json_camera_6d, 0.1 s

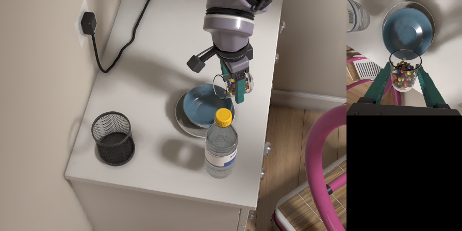R 131 -62 1194, 12 49 86, -39 -78 49, 53. Camera 1933, -4 -52 -86
{"arm": {"position": [0.131, -0.062, 1.194], "rotation": [-0.912, 0.397, -0.101, -0.393, -0.777, 0.492], "gripper": 0.053}}

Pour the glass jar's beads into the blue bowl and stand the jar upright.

{"arm": {"position": [0.128, -0.061, 1.194], "rotation": [-0.882, 0.470, 0.041, -0.392, -0.780, 0.488], "gripper": 0.043}}
